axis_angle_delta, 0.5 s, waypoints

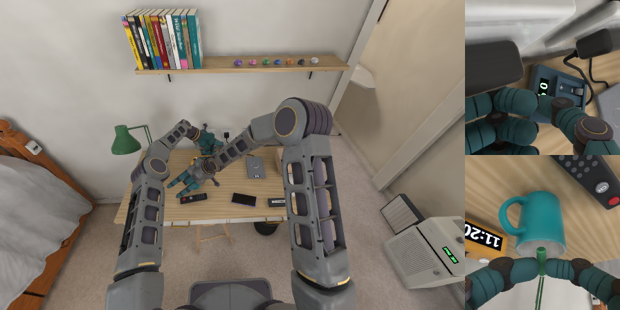R 749 204 115, 40 51 -76, -79 62 0, 5, tips 0 -19 208, 37 140 224, 0 14 211, -37 140 224. L 1020 38 53, 25 -59 -77, -28 -80 53, 0, tips 0 0 232, 37 -18 173, 0 -18 174, -37 -18 173. Camera 59 -2 987, 69 -3 -72, -5 -100 0

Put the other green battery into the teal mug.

right position: 0.1 0.0 -1.0; rotation: -0.26 -0.74 -0.62 0.1; gripper: 0.7; thumb: 0.0 -0.2 0.0; index: 0.0 -0.1 0.1; middle: 0.0 0.1 0.0; ring: 0.0 -0.1 0.1
left position: -0.1 0.0 -0.5; rotation: 0.90 0.38 -0.21 0.4; thumb: 0.0 -0.4 -0.1; index: 0.0 0.0 0.0; middle: 0.0 0.0 0.0; ring: 0.0 0.0 0.0
